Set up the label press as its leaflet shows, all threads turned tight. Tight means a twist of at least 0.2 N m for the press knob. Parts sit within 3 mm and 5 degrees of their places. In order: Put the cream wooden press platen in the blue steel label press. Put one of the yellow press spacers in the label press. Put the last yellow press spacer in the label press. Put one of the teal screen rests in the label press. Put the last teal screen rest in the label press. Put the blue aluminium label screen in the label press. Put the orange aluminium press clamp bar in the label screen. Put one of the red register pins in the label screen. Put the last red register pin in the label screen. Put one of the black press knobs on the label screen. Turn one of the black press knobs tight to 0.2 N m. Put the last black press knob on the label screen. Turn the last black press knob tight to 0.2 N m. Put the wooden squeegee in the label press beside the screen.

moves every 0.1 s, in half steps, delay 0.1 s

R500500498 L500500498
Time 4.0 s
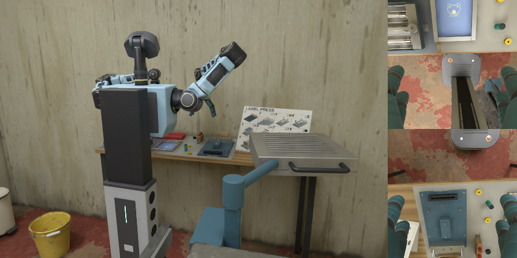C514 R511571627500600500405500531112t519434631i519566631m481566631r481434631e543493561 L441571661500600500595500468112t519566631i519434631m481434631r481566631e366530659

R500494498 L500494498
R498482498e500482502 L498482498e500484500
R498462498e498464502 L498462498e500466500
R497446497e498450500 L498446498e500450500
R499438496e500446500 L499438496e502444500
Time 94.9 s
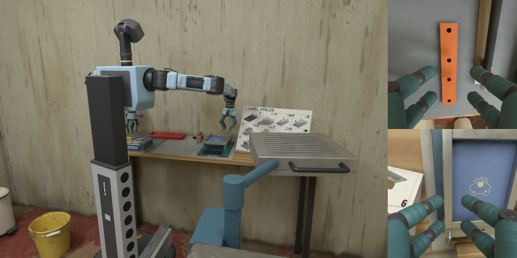C514 R553604676492600503404491526021t519482631i519518631m481518631r481482631e527530606 L381624750497599490473489404040t519528631i519472631m481472631r481528631e326529722

hold
R501500497 L501498497
hold
L502498496
R499500498
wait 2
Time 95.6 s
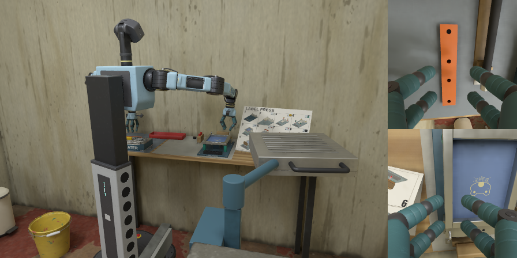C514 R553604676492600503404491526021t519482631i519518631m481518631r481482631e527530606 L381624750497599490473489404040t519528631i519472631m481472631r481528631e326529723

hold
L496514498
L496530500
L494542501
L496544500
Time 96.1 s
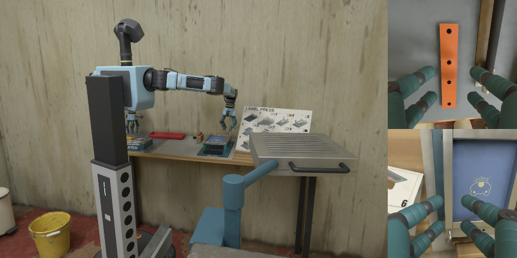C514 R553604676492600503404491526021t519482631i519518631m481518631r481482631e527530606 L381627750497599490473489404040t519528631i519472631m481472631r481528631e327529723

L497542499
L499538498
L499526498
hold
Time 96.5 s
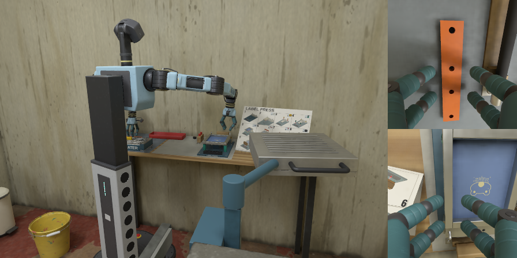C514 R553604676492600503404491526021t519482631i519518631m481518631r481482631e527530606 L380634750497599489473489404040t519528631i519472631m481472631r481528631e329532724

L499504498
hold
hold
R490494478499500498500 L499502498t500494500i500506500m500506500r500494500
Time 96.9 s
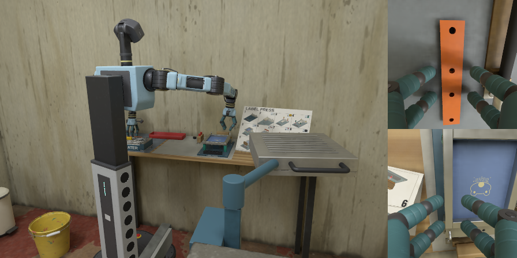C514 R553604676492600503404491526021t519482631i519518631m481518631r481482631e527530606 L380635750497599490473490404040t519528631i519472631m481472631r481528631e330532725

R479490457498500497500 L499504498t500488500i500512500m500512500r500488500
R467484431499500494500 Lt500488500r500488500
R460480417499500494500e504478412 Lt500498500i500502500m500503500r500498500
R454476406497500495500e497474400 Lt500497499i500507498m500507498r500493498
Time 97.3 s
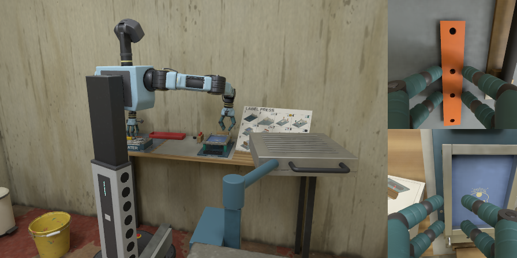C514 R549602667495600503404494527021t519482631i519518631m481518631r481482631e528528595 L381635751497599490473490404022t519518631i519480631m481480631r481519631e330532725

R453478405497500495500 L498502497t500497498r500494497
R453478405497500495500 Lt500494498i500510497m500509497r500491497
R454478406497500495500 Li500508498m500508498r500492498
R460480417
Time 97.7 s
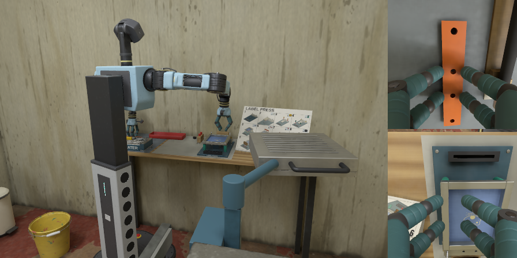C514 R542599652499600502404498527021t519482631i519518631m481518631r481482631e525525578 L381635750497599490473489404016t519515630i519483630m481483630r481515629e330533725

R468484433496500498500
R478490459 Lt500497500i500508498m500508498r500494499
R488494479 Lt500496499i500509497m500509497r500493498
Lt500495499i500510497m500510497r500491497
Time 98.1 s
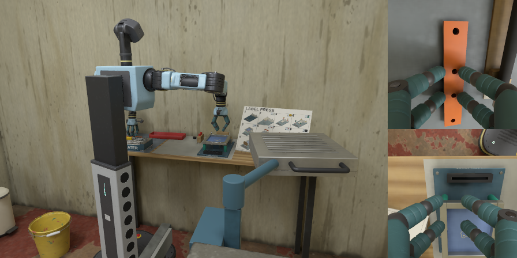C514 R538597643500600501404500527021t519482631i519518631m481518631r481482631e523524571 L381635750497599490473489404014t519515630i519484630m481484630r481514630e331533725

L497500499t500494498i500511496m500511496r500490496
L496480498t500493497i500512495m500512495r500488495
L496454498t500492497i500513495m500513495r500487495
L499418498t500491497i500514495m500514495r500485494
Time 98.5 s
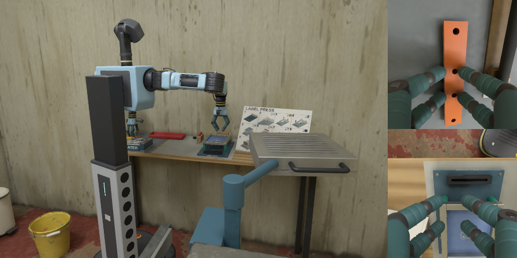C514 R538597643500600500404500527021t519482631i519518631m481518631r481482631e523524570 L380634750497599489473489404014t519515630i519485630m481485630r481514630e330532725

L499392498t500490496i500514494m500514494r500484493
L501378497t500489496i500515494m500515494r500482492
L499378498t500488495m500515494r500480491
L499394498t500487494i500516493m500516493r500479490
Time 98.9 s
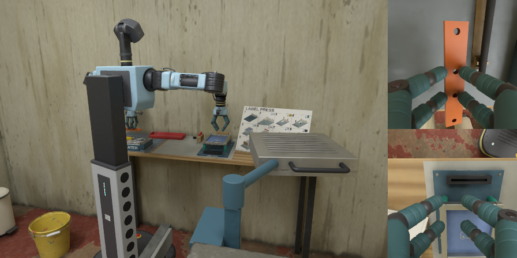C514 R538597643500600500404500527021t519482631i519518631m481518631r481482631e523524570 L380616750498599490473490404013t519515630i519486629m481486629r481515630e324528721

L499416498t500486494i500517493m500517493r500478489
L499448498t500485493i500518492m500518492r500477488
Li500519491m500519491r500476487
Lt500484492i500521490m500520490r500474486
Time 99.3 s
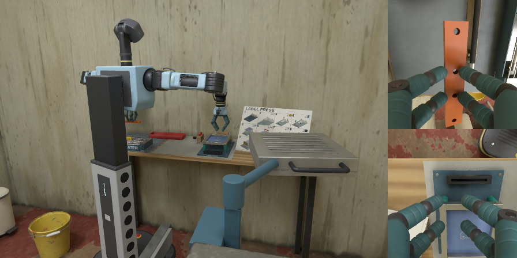C514 R538597643500600500404500527021t519482631i519518631m481518631r481482631e523524570 L380604750498599490473490404013t519515630i519486629m481486629r481515630e319525718

Lt500483492m500521490r500473485
Lt500482491i500522489m500522489r500472484
L499498498t500481491i500523488m500523489r500471483
Lt500480490i500524488m500524488r500470482 B501498500
Li500525487m500525487r500469481 B503491500
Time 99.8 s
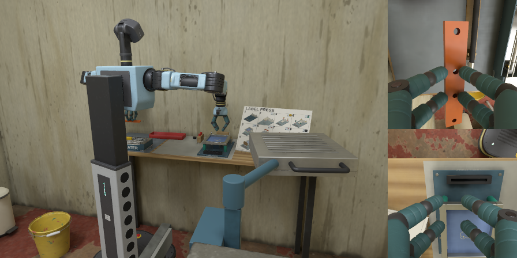C514 R538597643500600500404500527021t519482631i519518631m481518631r481482631e523524570 L380603750497599490473489404012t519515630i519487629m481487629r481515630e320524718

Lt500479489i500526486m500526486r500468480 B507481500
Lt500478489i500527486m500527486r500467479 B510471500
Lt500477488i500528485m500528485r500466478 B514462500
Lt500477487i500529484m500528484r500465477 B516454499
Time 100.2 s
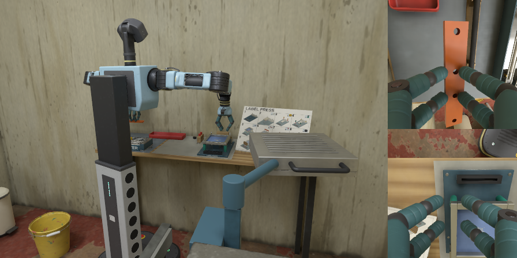C514 R546596641500600500404500527021t519482631i519518631m481518631r481482631e530524568 L389603748498599489473489404012t519515630i519487629m481487629r481515630e327524716

Lt500476486i500529483m500529483r500464475 B519447499
Lt500475486i500530482m500530482r500463474 B520442500
Lt500474485i500531481m500531481r500462473 B522439500
B522438500
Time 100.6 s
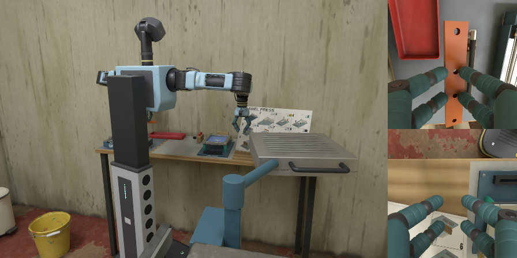C514 R571597633500600500404500527021t519482631i519518631m481518631r481482631e553524561 L414603741497599490473489404012t519515630i519487629m481487629r481515630e350524710

Lt500473484i500532480m500532480r500460471 B522438499
Lt500472483i500533479m500533479r500460469 B522439499
Li500534479m500534479r500459468 B521442499
Lt500471482i500535478m500534478r500458467 B519447500
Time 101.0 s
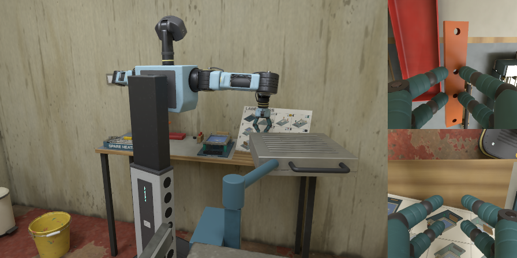C514 R599597625500600500404500527021t519482631i519518631m481518631r481482631e580524553 L442603733497599490473489404012t519515630i519487629m481487629r481515630e377524702

Lt500470481i500535477m500535477r500458466 B516453500
Li500536476m500536476r500457464 B514460500
B511469500
B508479500
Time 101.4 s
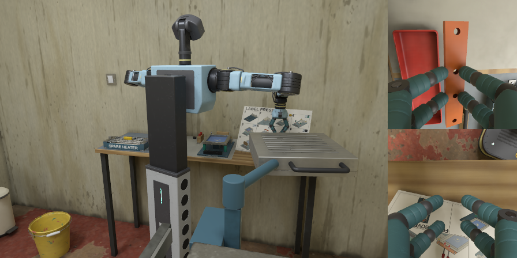C514 R619597618499600500404499527021t519482631i519518631m481518631r481482631e601524546 L462603726497599490473489404012t519515630i519487629m481487629r481515630e398524695

B504489500
hold
hold
hold
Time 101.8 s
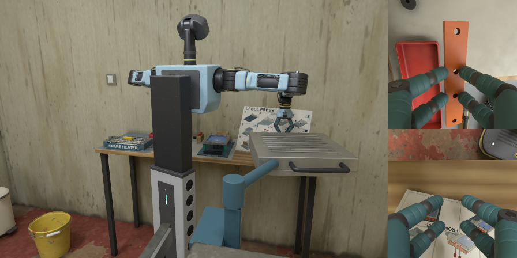C514 R623597617500600500404500527021t519482631i519518631m481518631r481482631e607524544 L466603725497599490473489404012t519515630i519487629m481487629r481515630e404524693

hold
hold
L527498491t500469480i500535477m500535477r500457463
L551498484
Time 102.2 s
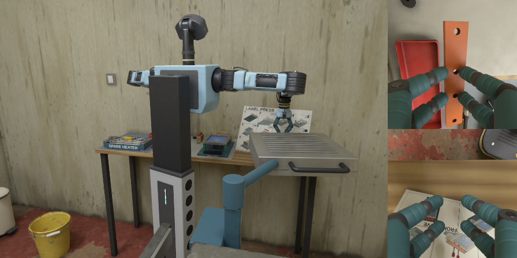C514 R622597617500600500404500527021t519482631i519518631m481518631r481482631e607524544 L465603725497599490473489404012t519515630i519487629m481487629r481515630e404524693

L581498476
L604496471
L621496465
L629496463
